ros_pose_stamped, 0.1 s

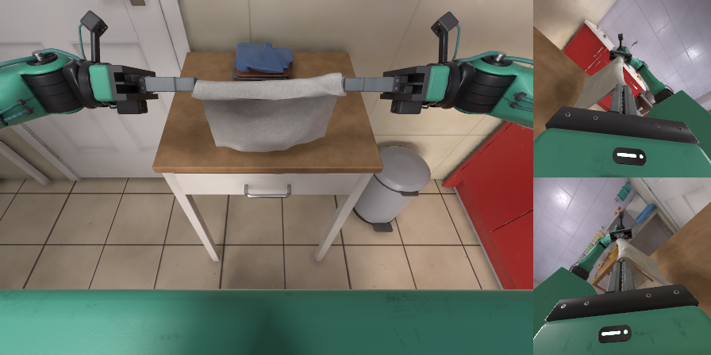R 481 -133 1025, 0 100 0, 79 0 -62, 3. L 476 123 1029, 0 -100 0, -78 1 62, 2. Base. Head 0 56. Camera 125 0 1288, 56 0 -83, 0 -100 0
right_pose: {position: {x: 0.4805, y: -0.1331, z: 1.0249}, orientation: {x: -0.636, y: -0.309, z: -0.310, w: 0.636}}
right_gripper: {position: 0.0025}
left_pose: {position: {x: 0.4757, y: 0.1225, z: 1.0286}, orientation: {x: 0.635, y: -0.308, z: 0.307, w: 0.639}}
left_gripper: {position: 0.0024}
base: {forward: 0.0000, left: 0.0000, turn_left: 0.000}
head: {pan: 0.001, tilt: 0.977}

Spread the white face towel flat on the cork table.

right_pose: {position: {x: 0.4856, y: -0.1338, z: 1.0334}, orientation: {x: -0.612, y: -0.354, z: -0.355, w: 0.612}}
right_gripper: {position: 0.0001}
left_pose: {position: {x: 0.4798, y: 0.1225, z: 1.0375}, orientation: {x: 0.610, y: -0.355, z: 0.353, w: 0.614}}
left_gripper: {position: 0.0001}
base: {forward: -0.0001, left: 0.0000, turn_left: 0.000}
head: {pan: 0.001, tilt: 0.976}
